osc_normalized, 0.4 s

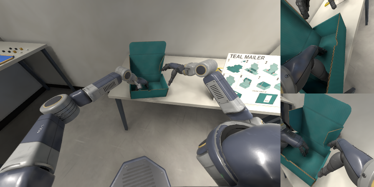R 544 -310 913, 27 30 -91, 95 3 30, 96, tips 15 -12 123, 20 104 125, 4 106 125, -13 106 122, -28 105 102. L 564 -152 795, 2 -2 -100, -43 90 -3, 96, tips 15 12 122, 21 -105 125, 4 -107 125, -12 -107 122, -27 -103 103. Base. Camera 106 -21 1295, 65 -17 -74, -25 -97 0

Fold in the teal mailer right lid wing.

[0.204, 0.149, 0.008, -0.263, -0.030, -0.110, -1.00, 0.000, 0.000, 0.000, 0.008, 0.004, -0.008, 0.000, 0.000, 0.000, 0.000, 0.000, 0.000, 0.000, 0.000, 0.000, 0.000, 0.000, 0.000, 0.000, 0.000, 0.000, -0.84, 0.000, -0.012, 0.004, 0.000, 0.000, 0.000, 0.010, 0.002, 0.007, 0.000, 0.000, 0.000, 0.000, 0.000, 0.000, 0.000, 0.000, 0.000]
